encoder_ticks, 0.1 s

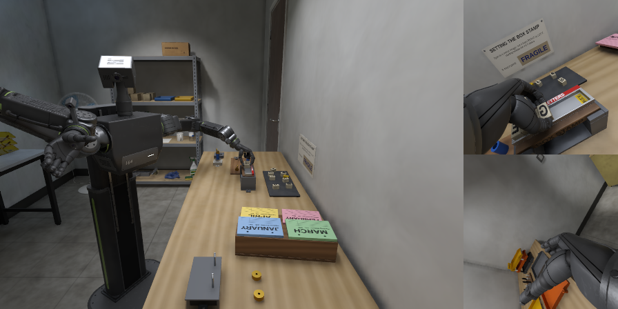R joints 20 128 -9 142 -138 76 35, 436 -428 408, 99 -15 2, -13 -92 -38, 81, tips 13 -10 103, 18 89 104, 3 90 105, -11 90 102, -24 88 86. L joints 111 111 -118 126 50 -49 66, 412 454 111, 25 -20 -95, -84 -53 -11, 26, tips 12 -19 104, 20 -58 105, 6 -59 105, -8 -36 47, -18 -35 43. Torso joints 686. Base. Camera 1015 -708 566, -49 82 -29, 86 52 0
2273,3507,1941,3662,482,2914,2452,81,13,-10,103,18,89,104,3,90,105,-11,90,102,-24,88,86,3315,3315,701,3486,2621,1486,2794,26,12,-19,104,20,-58,105,6,-59,105,-8,-36,47,-18,-35,43,686,0,0,2048

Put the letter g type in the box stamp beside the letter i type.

2273,3507,1940,3662,482,2914,2452,81,13,-10,103,18,89,104,3,90,105,-11,90,102,-24,88,86,3306,3275,725,3441,2724,1447,2753,11,13,-26,103,19,-53,104,5,-55,104,-8,-36,47,-18,-34,43,686,0,0,2048
